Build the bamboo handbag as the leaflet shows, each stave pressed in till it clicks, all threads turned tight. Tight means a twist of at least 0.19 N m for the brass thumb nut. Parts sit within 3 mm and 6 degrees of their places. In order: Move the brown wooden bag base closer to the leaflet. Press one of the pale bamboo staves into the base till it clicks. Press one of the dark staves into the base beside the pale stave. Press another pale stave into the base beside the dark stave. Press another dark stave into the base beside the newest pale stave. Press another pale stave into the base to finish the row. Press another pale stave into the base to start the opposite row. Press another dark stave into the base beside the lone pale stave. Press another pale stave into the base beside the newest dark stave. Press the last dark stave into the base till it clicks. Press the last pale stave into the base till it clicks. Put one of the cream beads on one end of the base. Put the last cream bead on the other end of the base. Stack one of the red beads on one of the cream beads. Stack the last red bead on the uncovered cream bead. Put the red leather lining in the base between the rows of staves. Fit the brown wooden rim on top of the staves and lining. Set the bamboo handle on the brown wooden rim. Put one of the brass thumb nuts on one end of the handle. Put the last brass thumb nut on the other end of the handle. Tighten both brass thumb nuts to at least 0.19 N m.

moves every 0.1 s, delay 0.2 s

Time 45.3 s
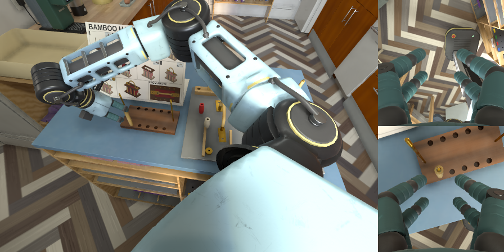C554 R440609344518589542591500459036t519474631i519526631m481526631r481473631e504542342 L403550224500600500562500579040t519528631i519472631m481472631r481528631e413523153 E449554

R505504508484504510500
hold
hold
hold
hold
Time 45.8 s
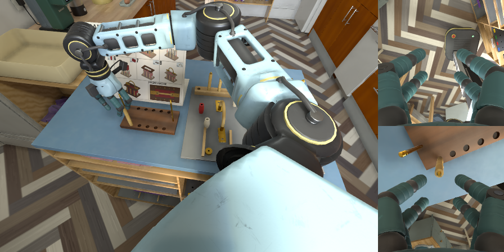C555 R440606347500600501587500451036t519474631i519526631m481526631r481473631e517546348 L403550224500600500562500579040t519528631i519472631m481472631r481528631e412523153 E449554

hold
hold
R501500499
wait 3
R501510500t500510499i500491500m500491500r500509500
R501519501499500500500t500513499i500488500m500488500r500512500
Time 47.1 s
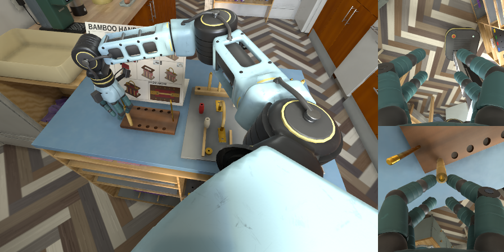C554 R440614347500600499587500450011t519487631i519515631m481514631r481486631e517549348 L403550224500600500562500579040t519528631i519472631m481472631r481528631e413523153 E449554

R501499500t500501500i500498500m500498500r500502500
Rt500503499i500494498m500494498r500506498
Rt500499501i500501501m500501501r500500501
Rt500502499i500498499m500498499r500502499
Rt500498500i500503501m500503501r500497501
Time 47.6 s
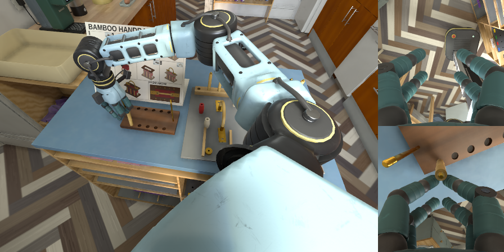C554 R440615348500600500587500450003t519490630i519510630m481509630r481490630e516549348 L403550224500600500562500579040t519528631i519472631m481472631r481528631e412523153 E449554

Rt500499500i500501501m500502501r500498501
Rt500498501
hold
hold
hold
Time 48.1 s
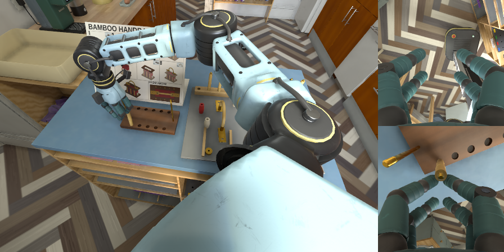C554 R440615348500600500587500450005t519489630i519510631m481510631r481489631e517549348 L403550224500600500562500579040t519528631i519472631m481472631r481528631e412523153 E449554

hold
hold
hold
Rt500490500i500511500m500511500r500490500
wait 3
Rm500501500
hold
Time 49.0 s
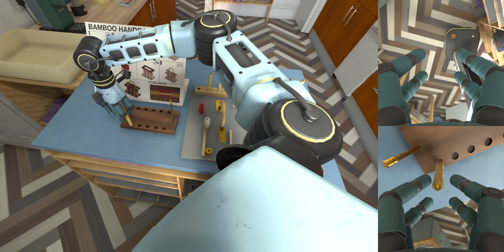C554 R440615348500600500587500450024t519480631i519520631m481520631r481480631e517549348 L403550224500600500562500579040t519528631i519472631m481472631r481528631e412523153 E449554

hold
hold
hold
hold
Rt500504500i500495500m500496500r500504500
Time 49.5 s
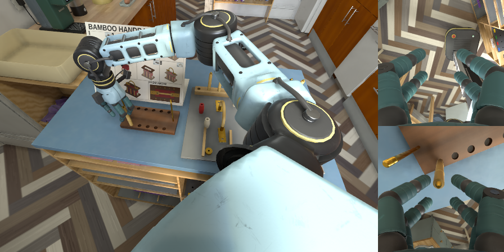C554 R440615348500600500587500450026t519479631i519521631m481521631r481479631e517549348 L403550224500600500562500579040t519528631i519472631m481472631r481528631e412523153 E449554

R502500500t500502500i500498500m500498500r500502500
Rt500504499i500493498m500493498r500507498
Rt500505500i500495500m500496500r500504500
R502499500r500504500
Rt500504501i500497501m500497501r500503501
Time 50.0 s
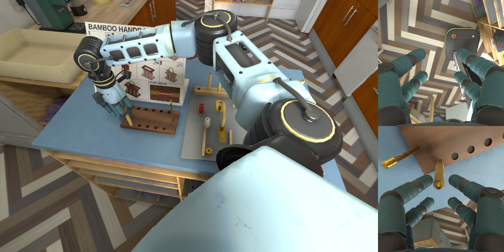C554 R441615348500600500587500450018t519483631i519517630m481517630r481483630e517549348 L403550224500600500562500579040t519528631i519472631m481472631r481528631e412523153 E449554

R501499500t500504501i500496501m500496501r500503501
Rt500500499i500501500m500496500r500504500
Rt500503498i500495497m500497498r500503498
Rt500505497i500491496m500494497r500506497
hold
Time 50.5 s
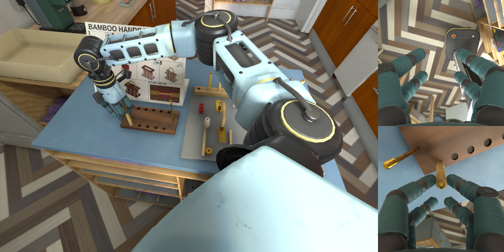C554 R441615348500600500587500450012t519486631i519515632m481512631r481488631e517549349 L403550224500600500562500579040t519528631i519472631m481472631r481528631e412523153 E449554

Rt500508498i500488496m500492497r500508497
Rt500517492i500475487m500481489r500519489
Rt500526485i500463474m500470478r500530478
Rt500528483i500460470m500468475r500532475
Ri500459469
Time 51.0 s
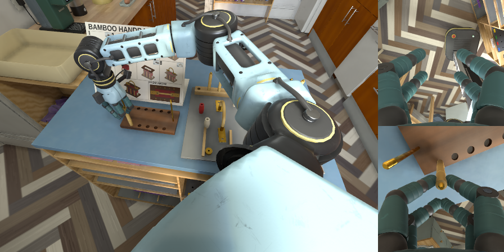C554 R441615348500600500587500450007t519489630i519512630m481505628r481495628e517549348 L403550224500600500562500579040t519528631i519472631m481472631r481528631e412523153 E449554

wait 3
R501502500
R501507500
R501510499
R502511499
hold
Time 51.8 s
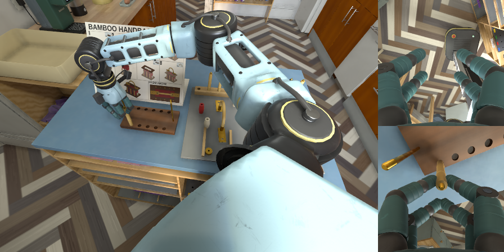C554 R440616348500600500587500450006t519489630i519512630m481505627r481495627e517550349 L403550224500600500562500579040t519528631i519472631m481472631r481528631e412523153 E449554

R501509501
hold
R501509501
hold
hold
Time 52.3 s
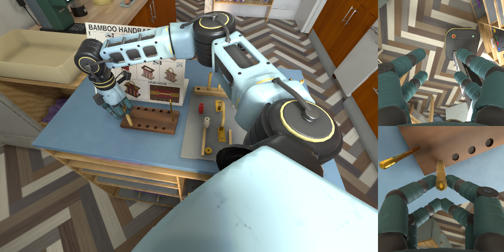C554 R440616348500600501587500450006t519489630i519512630m481505627r481495627e516550349 L403551224500600500562500579040t519528631i519472631m481472631r481528631e412523154 E449554

R502506500t500521489i500468480m500475483r500525483
R502502500t500508497i500488495m500491495r500509495
R502494500t500499500i500501500m500501500r500499500
R504485501t500497500i500503500m500503500r500497500
R511476506499498500500t500495500i500504500m500504500r500495500
R522472513500496500500t500485500i500515500m500517502r500483502
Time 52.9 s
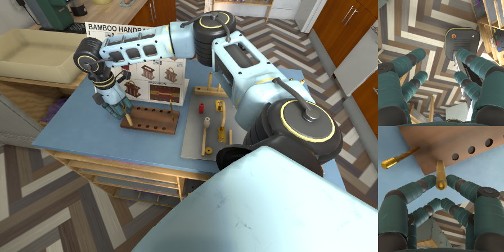C554 R440616348500600500587500450009t519488630i519513630m481506628r481494628e516550349 L403550224500600500562500579040t519528631i519472631m481472631r481528631e412523153 E449554

R540480524500492500500t500486501i500513501m500518503r500483503
R555489536500488500500t500491500m500515502r500485502
R565496543499486500500t500497500
R569498544499485499500m500504501r500495501
R571498542500484499500t500500501m500503501
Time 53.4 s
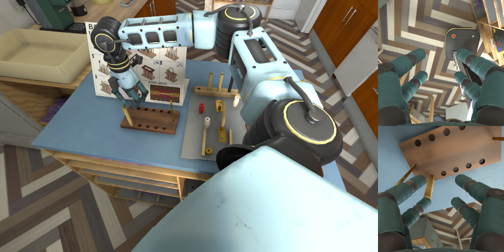C554 R454607358500600500592500460038t519472631i519527631m481524630r481476630e528547351 L403550224500600500562500579040t519528631i519472631m481472631r481528631e413523153 E449554

R572497539500484499500
R573497536500484499500m500501500
R575497533500485499500
R576498530500485499500
R577498527500484499500
